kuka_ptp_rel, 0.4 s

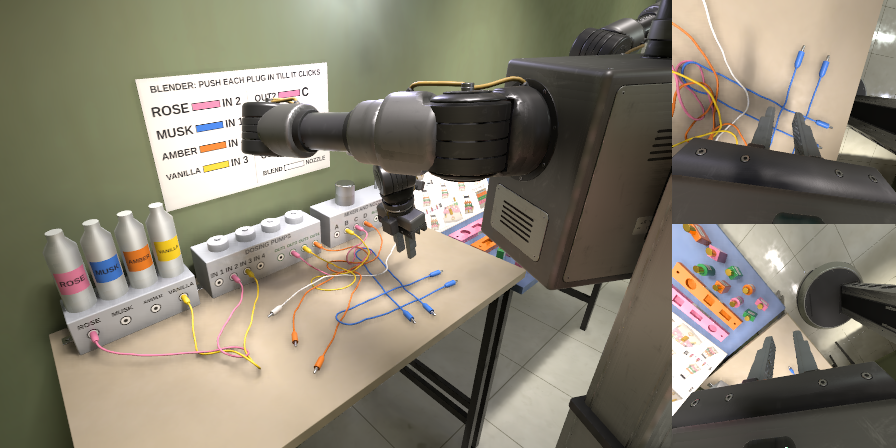R joints 115 25 -106 138 -70 12 -70, 374 -169 249, 0 0 -100, -100 -2 0, 26. L joints 83 45 -101 138 -70 -22 113, 370 209 109, 11 -23 -97, -91 -42 -1, 26. Torso joints 795. Camera -393 519 590, 88 -16 -45, -19 -98 -2

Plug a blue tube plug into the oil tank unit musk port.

R: PTP_REL {A1 0.11, A2 -0.31, A3 0.11, A4 0.01, A5 0.01, A6 0.13, A7 0.33}
L: PTP_REL {A1 -1.55, A2 -16.80, A3 -6.53, A4 -2.64, A5 2.06, A6 -7.35, A7 9.70}
